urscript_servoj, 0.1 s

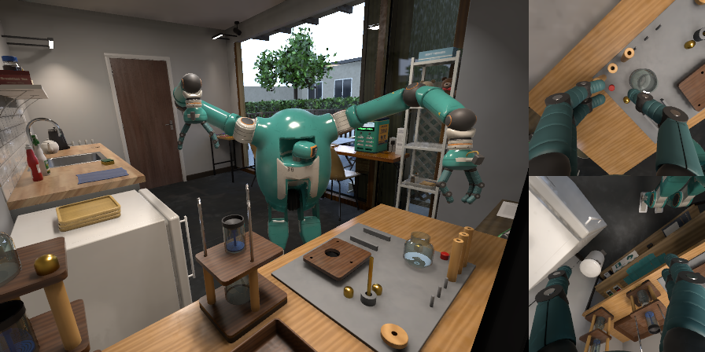R joints 75 127 -43 123 126 -99 -65, 249 -421 1157, 0 -1 -100, 0 100 -1, 126, tips 0 -75 146, 12 74 147, -12 74 147. L joints 116 74 -121 75 -59 58 -86, 581 412 1006, 23 -4 -97, -14 -99 1, 31, tips 0 24 145, 12 -24 146, -12 -24 146. Torso joints 478. Base. Camera 1279 -196 1315, -96 3 -28, 5 100 -5
servoj([1.3090, 2.2119, -0.7508, 2.1388, 2.1962, -1.7250, -1.1285]) # right
rq_move(0) # right
set_thumb([0.000, -0.075, 0.146]) # right
set_index([0.012, 0.074, 0.147]) # right
set_middle([-0.012, 0.074, 0.147]) # right
servoj([2.0255, 1.2875, -2.1188, 1.3025, -1.0381, 1.0164, -1.4966]) # left
rq_move(192) # left
set_thumb([0.000, 0.024, 0.145]) # left
set_index([0.012, -0.024, 0.146]) # left
set_middle([-0.012, -0.024, 0.146]) # left
set_torso([0.478])
set_base([0.000, 0.000, 0.0000])

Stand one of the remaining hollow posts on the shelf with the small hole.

servoj([1.3124, 2.2156, -0.7482, 2.1385, 2.1988, -1.7269, -1.1294]) # right
servoj([1.9513, 1.3057, -2.1297, 1.2599, -1.0136, 0.9293, -1.6133]) # left
rq_move(185) # left
set_thumb([0.000, 0.027, 0.146]) # left
set_index([0.012, -0.026, 0.147]) # left
set_middle([-0.012, -0.026, 0.147]) # left
set_torso([0.477])
set_base([0.000, 0.000, -0.0001])
